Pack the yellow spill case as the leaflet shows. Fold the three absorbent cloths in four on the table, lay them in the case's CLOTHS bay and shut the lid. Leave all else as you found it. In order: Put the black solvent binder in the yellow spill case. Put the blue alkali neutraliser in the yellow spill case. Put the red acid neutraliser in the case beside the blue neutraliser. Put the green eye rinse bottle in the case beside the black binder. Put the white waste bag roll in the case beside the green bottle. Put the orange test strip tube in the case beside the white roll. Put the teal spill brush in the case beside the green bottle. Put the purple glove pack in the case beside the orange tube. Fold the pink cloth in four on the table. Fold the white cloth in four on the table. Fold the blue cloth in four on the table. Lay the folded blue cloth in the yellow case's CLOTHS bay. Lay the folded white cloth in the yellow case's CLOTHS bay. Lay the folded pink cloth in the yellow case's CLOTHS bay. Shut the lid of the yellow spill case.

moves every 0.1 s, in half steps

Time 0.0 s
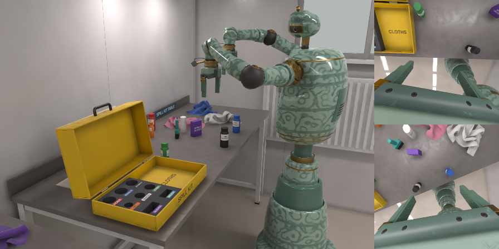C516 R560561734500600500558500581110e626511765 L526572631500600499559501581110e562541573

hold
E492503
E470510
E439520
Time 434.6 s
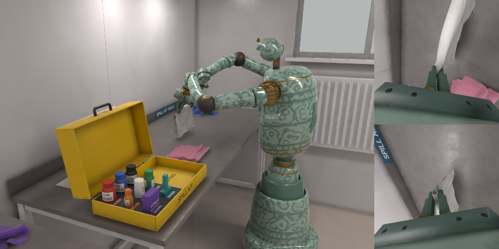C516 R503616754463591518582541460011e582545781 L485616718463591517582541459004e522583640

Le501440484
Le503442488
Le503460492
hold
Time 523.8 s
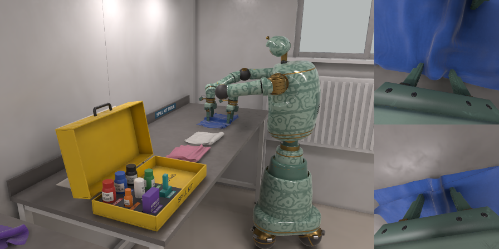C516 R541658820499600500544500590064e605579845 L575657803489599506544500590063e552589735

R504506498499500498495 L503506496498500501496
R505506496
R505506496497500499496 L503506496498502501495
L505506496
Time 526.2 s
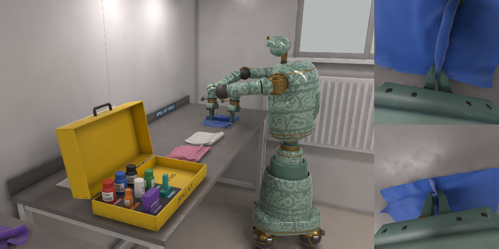C516 R544658818500600500545500590011e605577847 L578657802489599506544500590008e552588735

R504506498500500500494
R502506499500500500494
R502506499499500498495
hold
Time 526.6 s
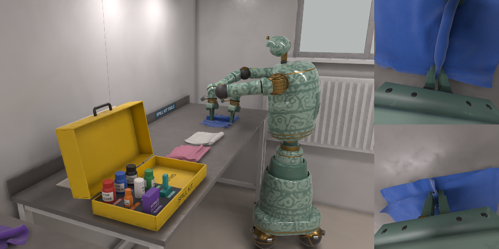C516 R544658818500600500545500589010e605577847 L578657802488599506544500590008e552588735

hold
hold
R502494499 L501494497
R503480501500500500500 L501480497
R501462502500502500500 L499462498499502498500
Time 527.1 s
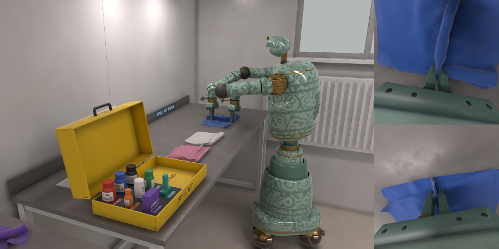C516 R544656818500600500545500589010e605576848 L578656801489599506544500590007e552587735

R501448502 L501452497
R502442504500502500500 L498446496500504500500
R502442504500504500500 L496444495500504500500
R502442504500510500500 L492444493500510500500
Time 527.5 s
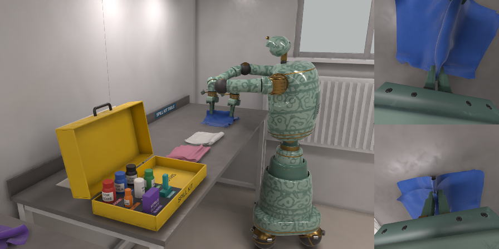C516 R544645819500600500547500588010e606568850 L577644801489599506547500588007e551579733

R503444505500516500500 L491444491497516499500
R504446509499522498500 L488446488497522499500
R503446512499526498500 L483446488500524500500e497480475
R503446510500526500500 L482446486500526500500
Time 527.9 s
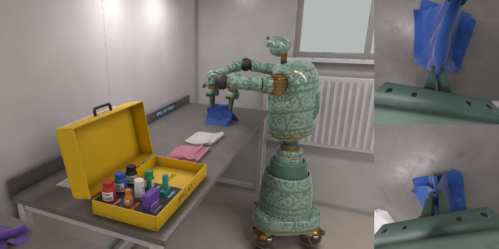C516 R545633821500600499560501580010e608561852 L574632798490599507560500580007e550572728

R503446510502526499500 L481446485500526500500
R503450510502526499500 L480450485500526500500
R503454510500526500500 L480456485500526500500
R503462510499526503500 L478462486499526503500
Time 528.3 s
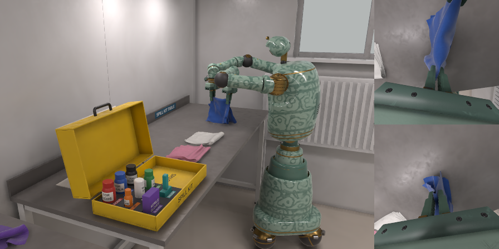C516 R545622823500600500574500567010e610555853 L570622795492599509574500567007e550568722

R504470507499526503500 L477468489499526503500
R504476505500526504500 L473476491500526504500
R504482505501526506500 L471484492499526507500
R503488505501526506500 L471488492500526509500
